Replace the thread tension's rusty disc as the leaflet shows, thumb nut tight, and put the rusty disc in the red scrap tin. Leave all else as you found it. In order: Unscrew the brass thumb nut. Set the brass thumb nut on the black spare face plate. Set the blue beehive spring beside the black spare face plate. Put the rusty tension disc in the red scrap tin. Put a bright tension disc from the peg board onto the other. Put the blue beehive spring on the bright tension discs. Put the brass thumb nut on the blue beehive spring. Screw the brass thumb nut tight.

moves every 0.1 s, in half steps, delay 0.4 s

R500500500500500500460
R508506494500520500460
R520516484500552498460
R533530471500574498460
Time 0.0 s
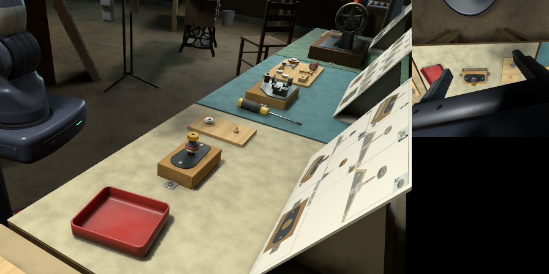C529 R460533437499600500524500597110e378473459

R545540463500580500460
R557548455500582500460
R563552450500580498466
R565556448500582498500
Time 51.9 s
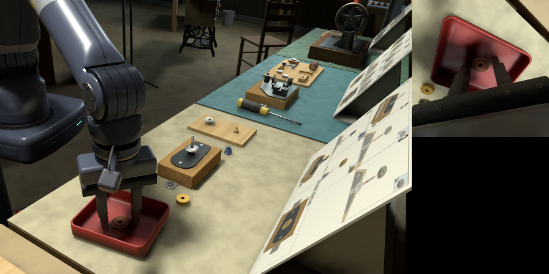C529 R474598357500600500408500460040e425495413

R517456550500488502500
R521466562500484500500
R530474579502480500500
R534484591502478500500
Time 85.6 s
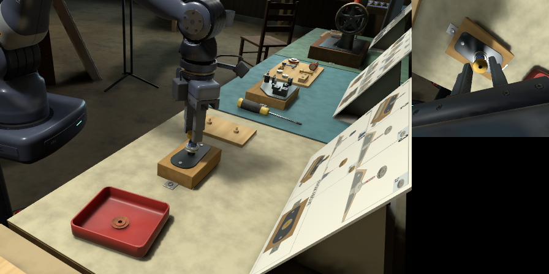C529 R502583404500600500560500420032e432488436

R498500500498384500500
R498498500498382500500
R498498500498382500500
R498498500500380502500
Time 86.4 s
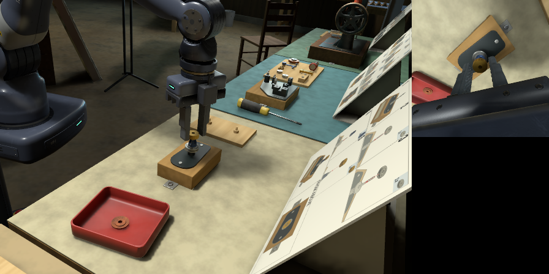C529 R502583404500600500565500576032e432488436

R498498500500384500500
R498498500500382500500
R500500500498382500500
R498500500498382500500
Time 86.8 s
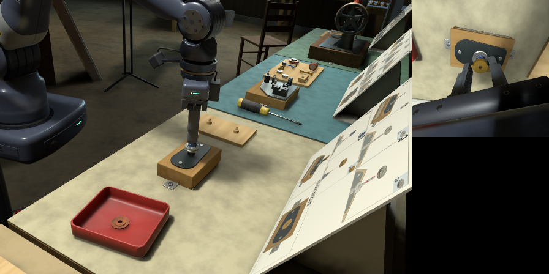C529 R502583404500600500481500598032e432488436

R498500500498382500500
R498498500498382500500
R498498500498382500500
R498498500498382502500
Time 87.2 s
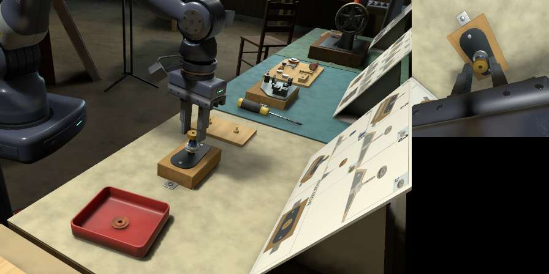C529 R502583404500600500412500547032e432488436

R498498500500390502468
R500498500500434500500
R498500500500476498500
hold
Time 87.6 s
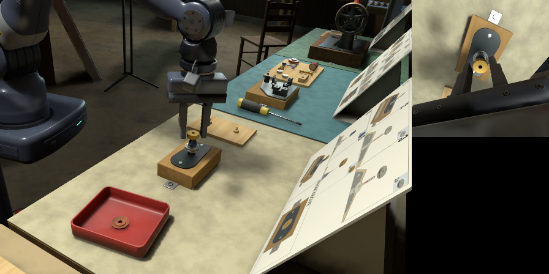C529 R502583404500600500408500460032e432488436

R498500500500508500500
R498500500500550500500
R498500500502594500500
R498500500502614500500
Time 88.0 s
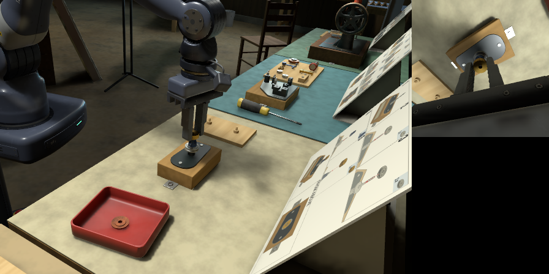C529 R502583404500600500433500426024e432488436

R498500500502618498500
R498500500500618498500
R498500500502616498500
R498500500502618498500
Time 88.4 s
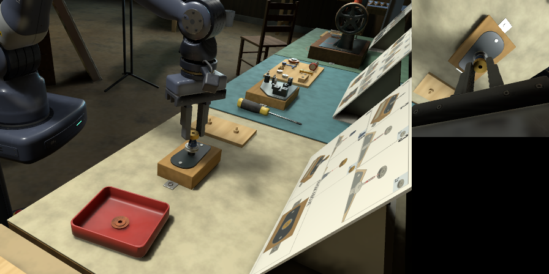C529 R502583404500600500406500466024e432488436

R498500500502618500500
R498500500500618500500
R498500500500620500500
R498500500502618498500
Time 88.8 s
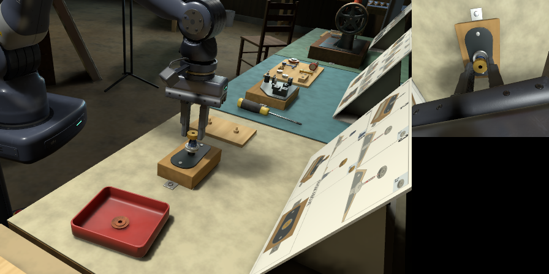C529 R502583404500600500414500552024e432488436

R498500500502618498500
R498500500502620500500
R498500500502620500500
R498500500502618498500
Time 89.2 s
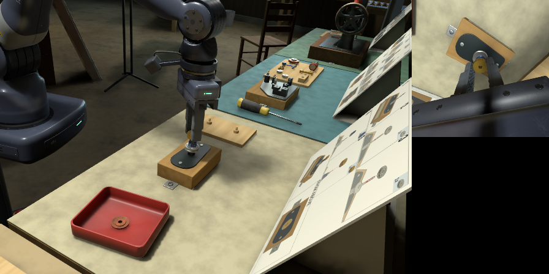C529 R502583404500600500487500599024e432488436

R498500500502618498500
R498500500502618498500
R498500500502618498500
R498500500502620498500
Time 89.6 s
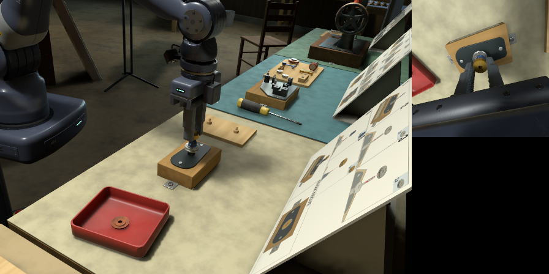C529 R502583404500600500569500572024e432488436

R498500500502618498500
R498500500502618498500
R498500500500616498500
R498500500500616498500
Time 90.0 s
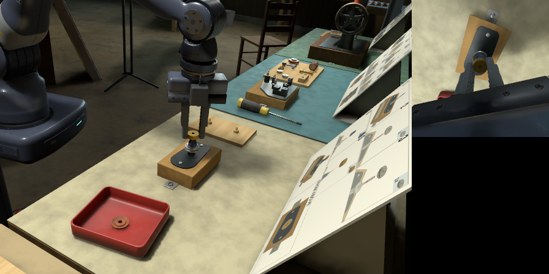C529 R502583404500600500600500491024e432488436

R498500500500608498500
R498500500500570500500
R498500500500524500500
hold
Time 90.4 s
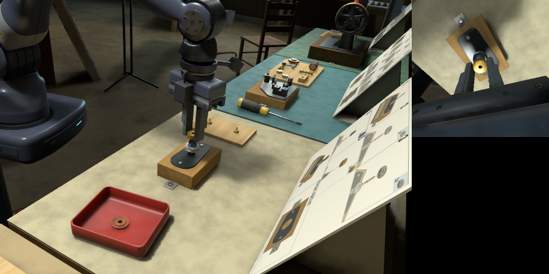C529 R502583404500600500555500417024e432488436

hold
R498500500500500500510
R498500500500500500508
hold
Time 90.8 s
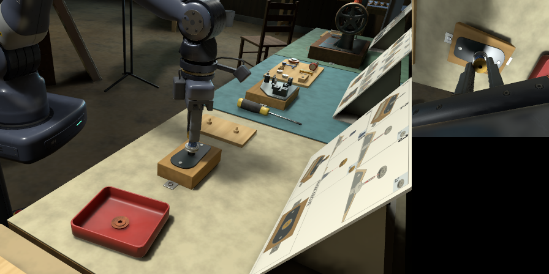C529 R502583404500600500517500401024e432488436

R500498500
R500498500500474500500
R498498500500426500500
R498498500500392500500
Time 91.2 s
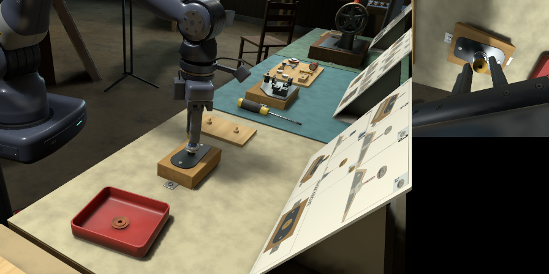C529 R502584404500600500517500401032e432488436

R498498500498384500500
R498500500498384500500
R498500500500382500500
R500498500500384500500
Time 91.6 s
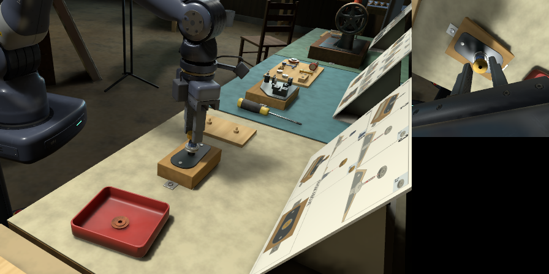C529 R502583404500600500561500421032e432488436

R500498500498384500500
R498498500498384500500
R498498500500382500500
R498498500500382502500
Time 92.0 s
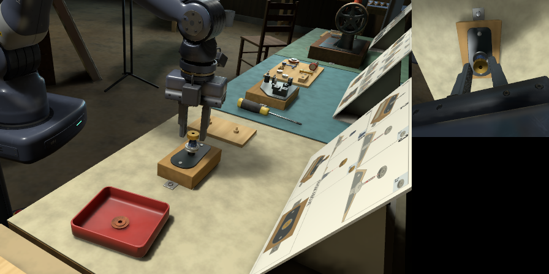C529 R502584404500600500600500498032e432488436

R498500500498382502500
R498500500498382500500
R498498500500380500500
R498498500500382500500
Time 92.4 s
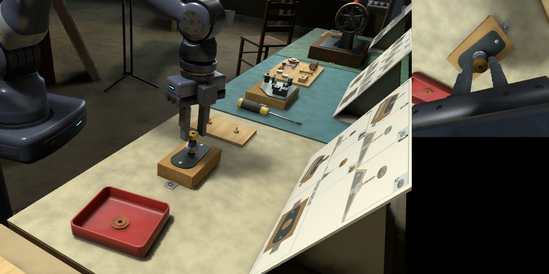C529 R502583404500600500565500576032e432488436

R498500500498382500500
R498500500498384500500
R498498500498384500500
R500498500498382500500
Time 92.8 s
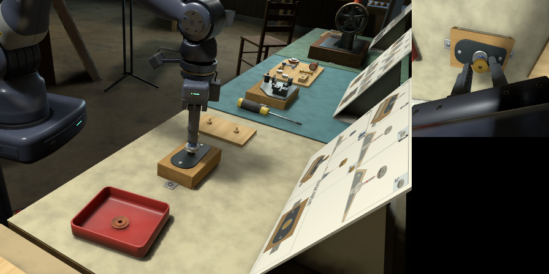C529 R502583404500600500480500598032e432488436

R498498500498382500500
R498500500500382502500
R498498500500382502500
R500498500498380500500
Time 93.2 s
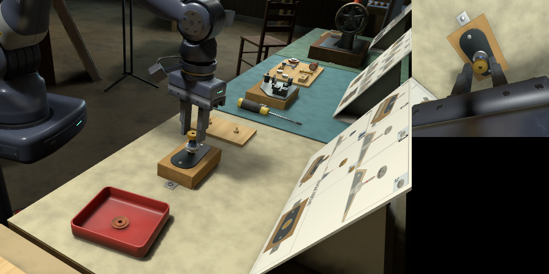C529 R502583404500600500412501547032e432488436

R498498500498382498500
R498500500500410500468
R498500500500458500500
R498500500500490500500
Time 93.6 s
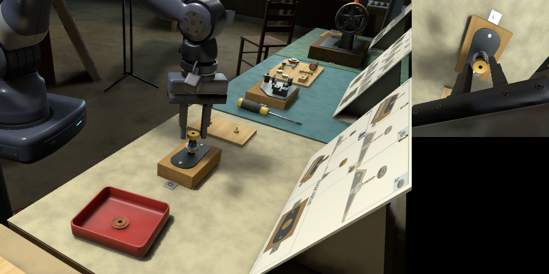C529 R502583404500600500409500459032e432488436

hold
hold
hold
R498498500500528500500
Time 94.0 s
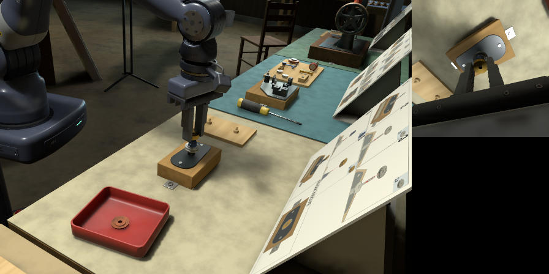C529 R502584404500600500433500426024e432488436

R498498500500574500500
R498498500502606500500
R498498500502616498500
R498498502502618498500
R498498502502618498500
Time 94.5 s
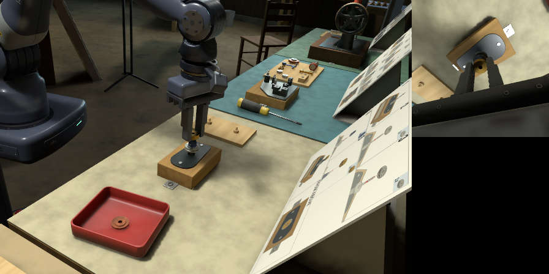C529 R502584404500600500416500446024e432488436

R498498502502620498500
R498498500502618498500
R500498500502616498500
R500498500502618500500
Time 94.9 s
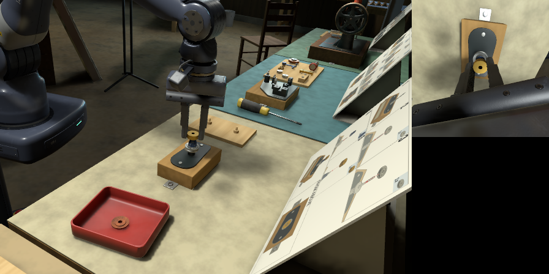C529 R502584404500600500405500532024e432488436

R500498500502618500500
R500498500502620498500
R500498500502620498500
R500498500502618498500
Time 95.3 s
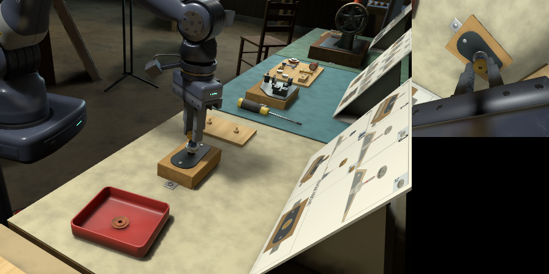C529 R502584404500600500465500594024e432488436

R500498500502616498500
R500498500502616498500
R500498500502618498500
R500500500502616498500
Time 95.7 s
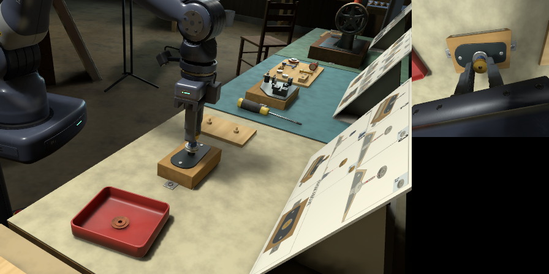C529 R502584404500600500552500585024e432488436

R500500500502618498500
R498500500502620498500
R498500500500620498500
R498500500500616498500
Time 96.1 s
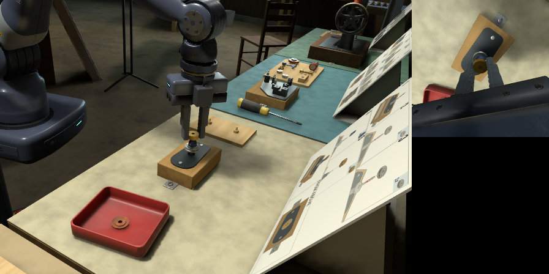C529 R502584404500600500599500514024e432488436

R498500500500616498500
R498500500500616498500
R498500500500590498500
R498500500500544498500
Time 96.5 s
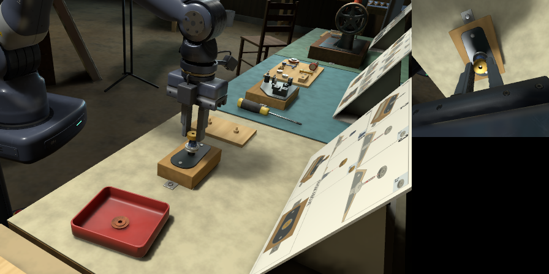C529 R502584404500600500572500430024e432488436

hold
R498500500500502500500
hold
hold
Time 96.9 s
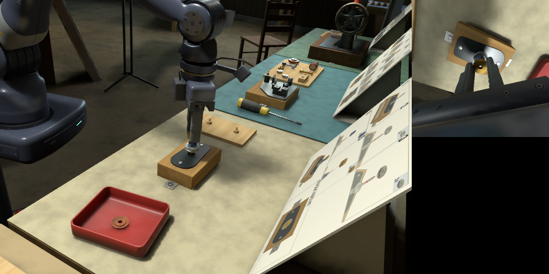C529 R502584404500600500517500402024e432488436

R498500500500500500510
R498500500500500500508
hold
hold
R498498500500472500500
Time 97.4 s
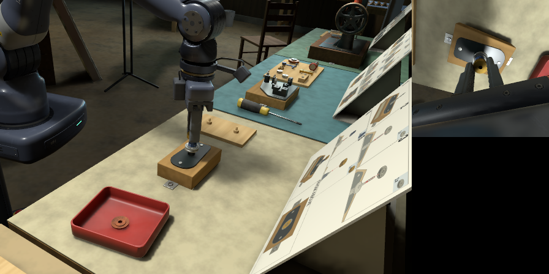C529 R502584404500600500516500401024e432488436

R498498500500424500500
R500498500498392500500
R500498500498384500500
R498498500500384500500
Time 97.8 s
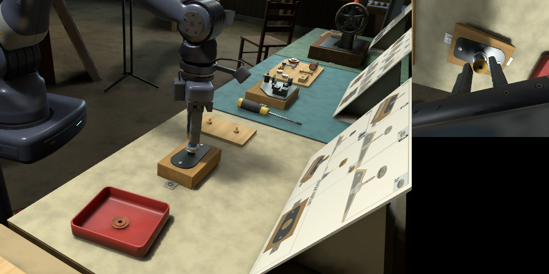C529 R502584404500600500519500402032e432488436

R498498500500382500500
R498498500498380500500
R498498500498382500500
R498500500500384502500
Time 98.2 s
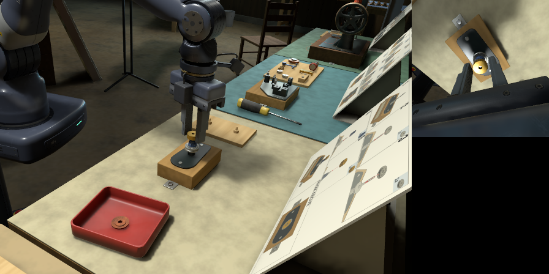C529 R502584404500600500583500444032e432488436

R498500500500384502500
R498500500498382500500
R498498500498382500500
R498498500500382500500
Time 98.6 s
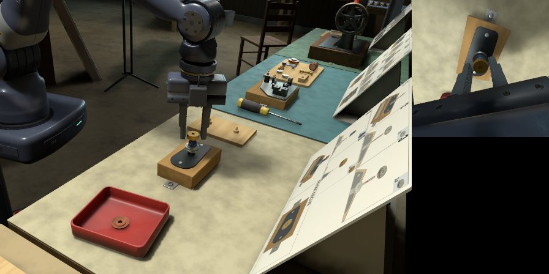C529 R502584404500600500595500530032e432488436

R500498500500382500500
R498498500498382500500
R498500500498382500500
R498500500498382500500
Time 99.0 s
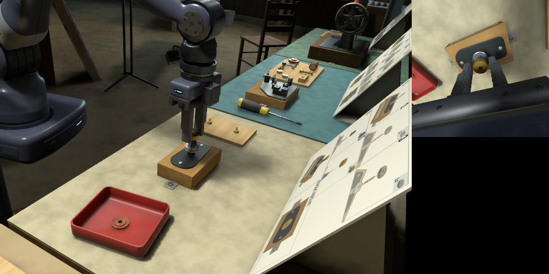C529 R502584404500600500536500593032e432488436

R498498500498382500500
R498498500498382500500
R500498500498382502500
R500500500498384502500
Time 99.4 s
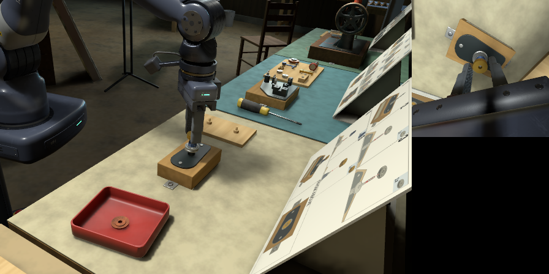C529 R502584404500600500450500587032e432488436

R498500500500384500500
R496498500500382500500
R498498500498382500500
R498498500498410500468
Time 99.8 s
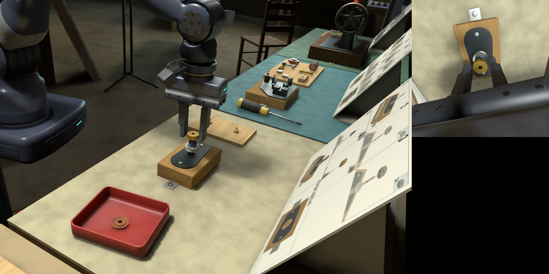C529 R502584404500600500401500515032e432488436

R498498500500458500500
hold
R500498500500498500500
R500498500500526500500
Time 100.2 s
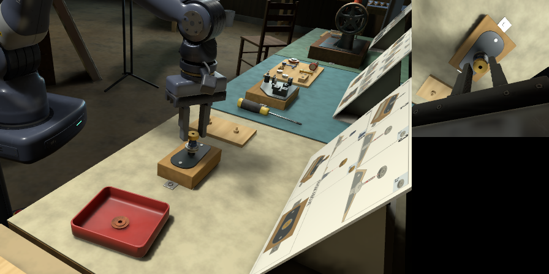C529 R502584404500600500425500434031e432488436

R500500500502574500500
R500500500502608498500
R498500500500618498500
R498500500500618498500
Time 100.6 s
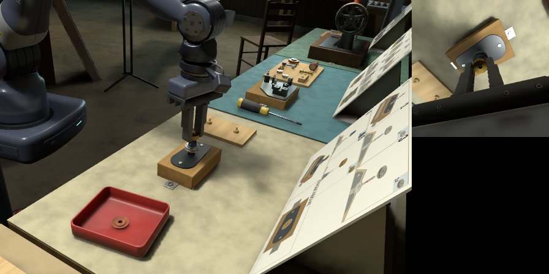C529 R502584404500600500431500428024e432488436

R498500500502616498500
R498500500502618498500
R498500500502618498500
R498500500502618498500
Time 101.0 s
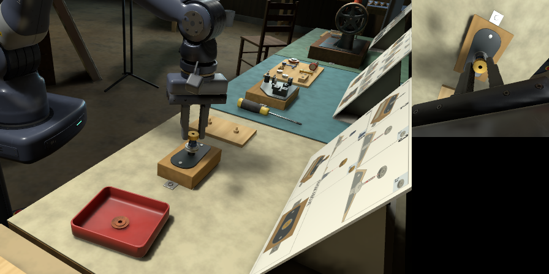C529 R502584404500600500400500499024e432488436

R498500500502618500500
R498500500502618500500
R498500500502618500500
R498500500502618500500
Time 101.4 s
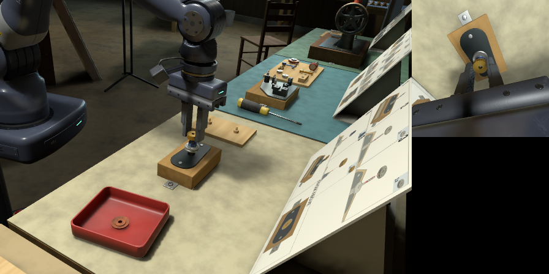C529 R502584404500600500437500577024e432488436

R498500500502616500500
R498500500502618498500
R498500500502618498500
R498500500502616498500
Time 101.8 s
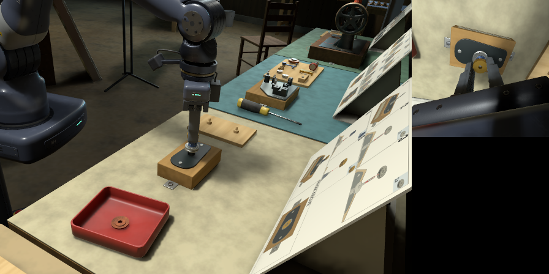C529 R502584404500600500521500598024e432488436

R498500500502616498500
R498500500502620498500
R498500500502620498500
R498500500502616498500
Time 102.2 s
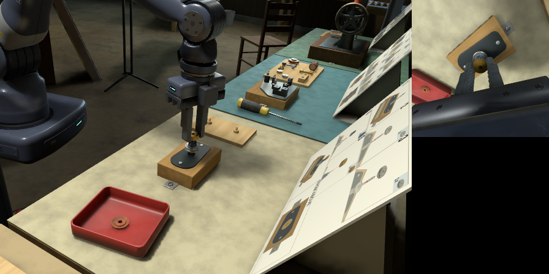C529 R502584404500600500589500546024e432488436

R498500500500618498500
R500500500500618498500
R500500500500616498500
R500500500500590498500
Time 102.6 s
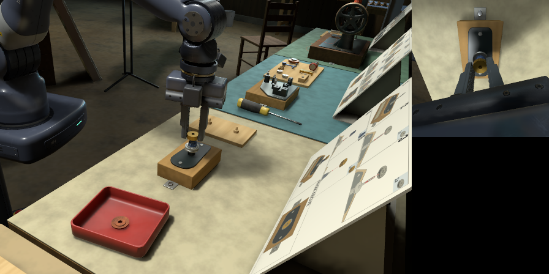C529 R502584404500600500591500458024e432488436

R500500500500544498500
hold
hold
R500500500500500500510
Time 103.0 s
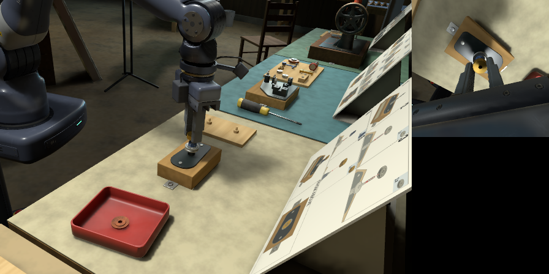C529 R502584404500600500527500404024e432488436

R500500500500500500508
hold
R498498500
R498498500500490500500
